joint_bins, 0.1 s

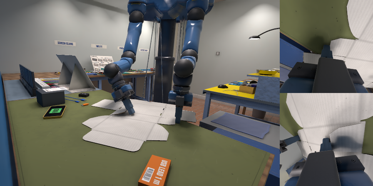R joints -7 29 56 33 -74 4, 630 -27 17, 14 55 -82, 0 -83 -56, 0. L joints -3 34 54 0 -88 3, 632 190 13, 1 0 -100, 0 -100 0, 0. Torso joints 695. Base. Camera 1262 208 272, -93 -29 -23, -31 95 4

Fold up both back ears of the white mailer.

128 128 128 128 128 128 1 128 125 135 128 126 128 0 128 128 128 128
